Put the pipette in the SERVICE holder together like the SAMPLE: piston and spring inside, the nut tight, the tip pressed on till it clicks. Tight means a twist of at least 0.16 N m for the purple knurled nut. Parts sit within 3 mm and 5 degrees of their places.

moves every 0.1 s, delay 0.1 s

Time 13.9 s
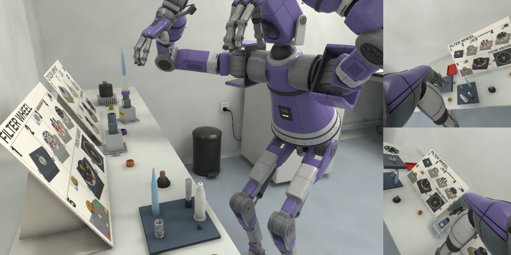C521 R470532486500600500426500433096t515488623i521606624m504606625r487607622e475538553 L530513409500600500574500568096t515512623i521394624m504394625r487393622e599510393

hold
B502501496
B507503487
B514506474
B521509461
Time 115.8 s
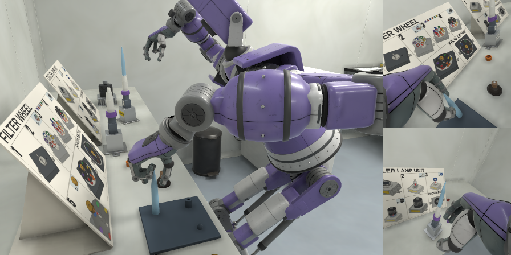C521 R461537544482595472414499551044t515517625i524576625m506576625r490540566e525534596 L479583381503598519598500482014t515474624i515433625m506457575r490460566e573530351

hold
hold
Lt500498500i500503500
Lt500496500i500505500
Li500505500
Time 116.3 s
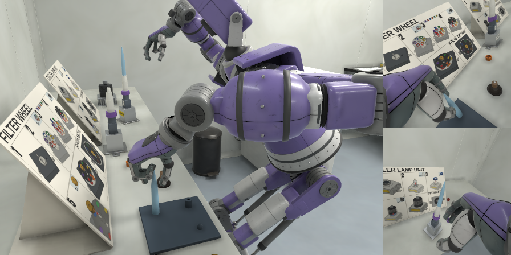C521 R461537545483595472414500551044t515517625i524576625m506576625r490540566e526534597 L479583381503598519598500482013t515473624i515434625m506457575r490460566e573530351

Lt500496500i500505500
Lt500497500i500505500
Lt500497500i501505500
Lt500497500i501506500
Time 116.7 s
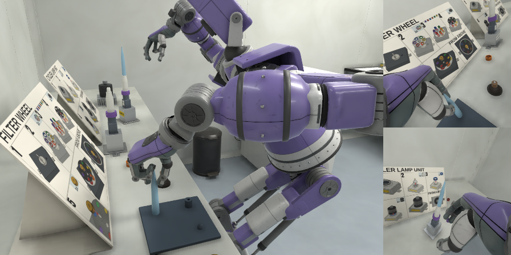C521 R461537544483595472414500551044t515517625i524576625m506576625r490540566e526534597 L479583381503598519598500482005t515468624i516440626m506457575r490460566e573530351

Lt500496500i501505500
Lt500498500i500503499
Lt501492497i501508496m500500498r500500498
Lt501486495i502514494m500500497r500500497
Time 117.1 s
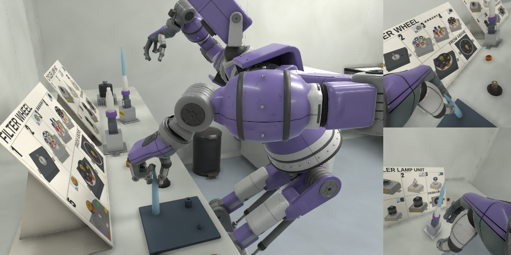C521 R461537544483595472414500551044t515517625i524576625m506576625r490540566e526534597 L479583381503598519598500482002t515467625i516444626m506457575r490460566e573530351

L500500500t502485495i503515494m500500497r500500497
L500498500m500500497r500500497
L500490500t501490497i501510497m500500497r500500497
L499480501t501494498i500505498m500500497r500500497
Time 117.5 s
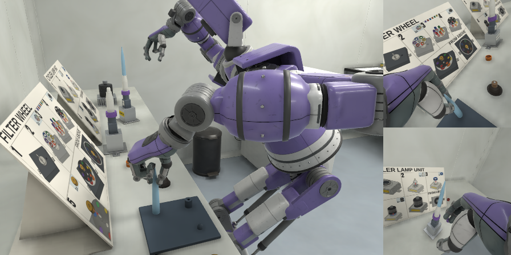C521 R461537544483595472414500551044t515517625i524576625m506576625r490540566e526534597 L479583381503598519598500482000t515466624i517445625m506456571r490460562e573530351

L495468508m500500497r500499497
L490463518i501506498m500500497
L484465531500499500500m500500497r500499498e468510489
L480472540t502492498i501508497m500500497r500499498
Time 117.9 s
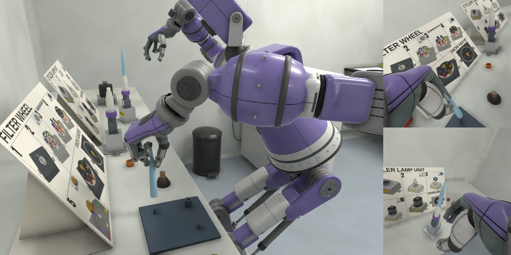C521 R461537544483595472414500551044t515517625i524576625m506576625r490540566e526534597 L477571384503598519598500482001t515466624i516444625m506456567r490459558e570531350

L477476544500499500500t502491498i502510497
L477477545500499500500t502489497i502511496m500499498r500499499
L477476546500499500500t502487496i502512495
L477476545500498500500t502486496i502514495
